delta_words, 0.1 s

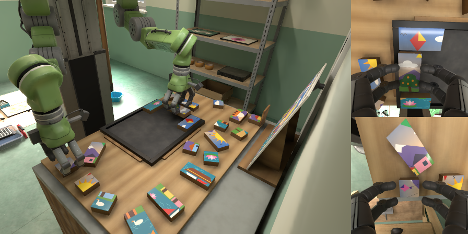R -282 436 407, 0 100 0, 76 0 -65, 48, tips 18 -32 130, 18 32 131, -18 32 130, -18 -32 131. L 33 421 697, -1 100 0, -62 0 -79, 38, tips 18 27 130, 18 -27 130, -18 -27 130, -18 26 130. Base. Camera 1323, 3 55 83, 100 -5 0

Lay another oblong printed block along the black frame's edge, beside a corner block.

R down 6t500500500i500500500m500500500r500501500 L down 8 tipaway 0 close 15t500495498i500507497m500507497r500494498 B500500500
